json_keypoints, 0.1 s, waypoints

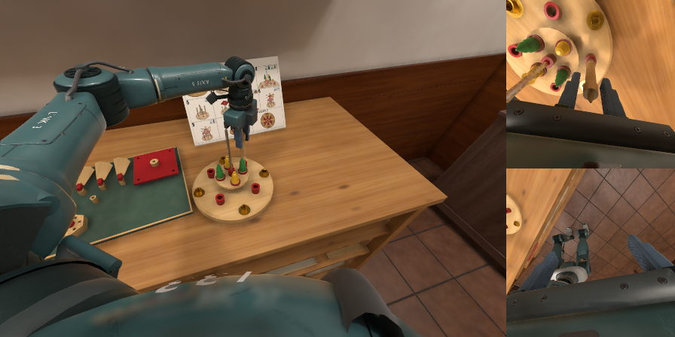R 387 -286 534, 0 0 -100, 0 -100 0, 110. L 565 262 151, 0 0 -100, 100 -10 0, 33. Base. Head 23 46. Camera 104 31 554, 64 27 -72, 39 -92 0
{"right": {"points": [386.7, -285.7, 654.4, 386.7, -220.8, 534.4, 386.7, -350.8, 534.4]}, "left": {"points": [565.0, 262.4, 270.8, 591.3, 259.3, 150.8, 539.1, 264.6, 150.7]}, "base": [0.0, 0.0, 0.000], "head": [0.398, 0.801]}

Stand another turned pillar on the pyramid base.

{"right": {"points": [386.5, -285.1, 654.3, 386.5, -220.1, 534.3, 386.4, -350.1, 534.3]}, "left": {"points": [565.7, 261.8, 272.3, 592.8, 259.3, 152.2, 537.4, 264.6, 152.5]}, "base": [0.3, -0.1, 0.000], "head": [0.396, 0.799]}
